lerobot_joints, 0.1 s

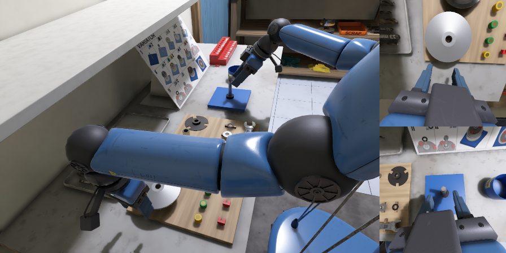R joints 34 -9 104 23 -67 -45, 459 -375 103, 59 4 -81, 12 -99 4, 50. L joints 4 24 65 10 -91 -102, 569 214 74, -2 -17 -99, -99 14 0, 50. Torso joints 710. Base. Camera 308 447 544, 32 -71 -62, -93 -34 -9
{"right_j1.pos": 34.0, "right_j2.pos": -9.0, "right_j3.pos": 104.5, "right_j4.pos": 22.9, "right_j5.pos": -67.2, "right_j6.pos": -45.3, "right_grip.pos": 53, "left_j1.pos": 4.1, "left_j2.pos": 23.7, "left_j3.pos": 65.3, "left_j4.pos": 9.7, "left_j5.pos": -91.1, "left_j6.pos": -102.2, "left_grip.pos": 54, "t1.pos": 709.6, "forward.pos": 0.0, "left.pos": 0.0, "turn_left.pos": 0.0}

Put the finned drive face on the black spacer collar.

{"right_j1.pos": 28.0, "right_j2.pos": -8.3, "right_j3.pos": 110.8, "right_j4.pos": 17.7, "right_j5.pos": -75.8, "right_j6.pos": -45.2, "right_grip.pos": 53, "left_j1.pos": 4.1, "left_j2.pos": 23.7, "left_j3.pos": 65.2, "left_j4.pos": 9.7, "left_j5.pos": -91.1, "left_j6.pos": -102.3, "left_grip.pos": 54, "t1.pos": 709.5, "forward.pos": 0.1, "left.pos": 0.2, "turn_left.pos": 0.0}
